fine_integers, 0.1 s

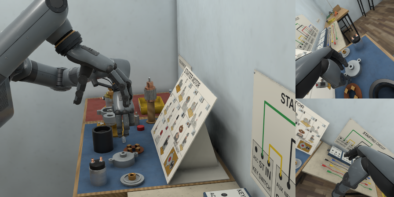R 502 -220 1186, 0 0 -100, 100 0 0, 96, tips 17 -13 122, 29 106 124, 6 107 125, -18 107 121. L 483 149 951, -2 -1 -100, -29 96 0, 28, tips 17 -25 123, 25 -69 125, 6 -69 125, -13 -40 67. Base. Camera 675 -1080 1461, -7 95 -31, 100 6 -5
50152,-21957,118630,22207,22208,-15,9600,1684,-1268,12194,2906,10595,12350,560,10699,12462,-1797,10678,12109,48298,14945,95144,4537,-30886,62,2758,1658,-2473,12339,2550,-6870,12470,560,-6891,12459,-1311,-4027,6670,0,0,0

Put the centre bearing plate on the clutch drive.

50174,-21974,118613,22213,22219,-3,9600,1682,-1267,12194,2905,10594,12350,560,10698,12462,-1797,10677,12109,49842,9785,94329,4562,-30954,131,2721,1652,-2497,12337,2530,-6862,12469,560,-6873,12452,-1326,-4072,6651,2,0,-2
